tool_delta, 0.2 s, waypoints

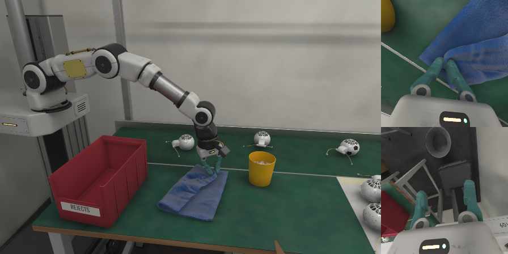R -679 309 569, 0 100 0, -97 0 24, 72. L 72 462 711, 18 98 -5, -96 16 -24, 3. Camera 490, 0 40 92, 100 0 0

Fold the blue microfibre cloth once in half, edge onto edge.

R500500500500500500500 L500500500500499501512
